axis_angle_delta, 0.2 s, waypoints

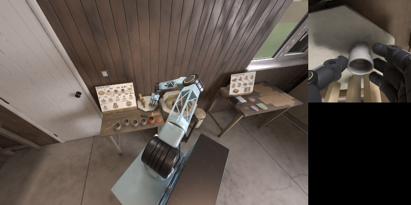R 568 -563 82, 25 17 -95, -58 82 -1, 42, tips 0 -32 176, 30 30 177, 0 33 178, -30 30 177. Base. Head -52 46. Camera -11 139 1032, 42 -55 -72, -79 -61 0

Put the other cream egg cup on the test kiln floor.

position: 0.0 0.0 0.2; gripper: 2.7; thumb: 0.0 0.5 -0.1; index: 0.0 -0.3 0.1; middle: 0.0 -0.6 -0.1; ring: 0.0 -0.3 0.1
base: 0.0 0.0 0.0
